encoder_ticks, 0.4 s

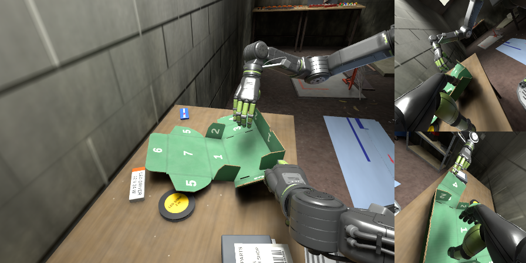R joints 55 16 -40 80 72 -87 -43, 520 -30 947, 0 1 -100, 8 100 1, 72, tips 15 3 125, 21 91 125, 4 91 125, -12 92 122, -28 93 108. L joints 65 78 -84 99 143 -53 -87, 404 275 930, 6 -33 -94, -18 92 -34, 96, tips 15 12 123, 24 -105 125, 6 -106 125, -10 -41 66, -21 -39 60. Torso joints 444. Base. Camera 472 654 1356, 28 -78 -56, -95 -30 -6
2668,2232,1591,2953,2869,1058,1563,72,15,3,125,21,91,125,4,91,125,-12,92,122,-28,93,108,2791,2933,1094,3177,3670,1443,1058,96,15,12,123,24,-105,125,6,-106,125,-10,-41,66,-21,-39,60,444,0,0,2048

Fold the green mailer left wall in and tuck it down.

2648,2186,1556,2780,2894,1086,1313,73,15,3,125,21,91,125,4,91,125,-12,92,122,-28,93,108,2791,2934,1094,3179,3670,1444,1059,96,15,12,123,24,-106,125,7,-107,126,-10,-41,66,-21,-39,60,444,0,0,2048
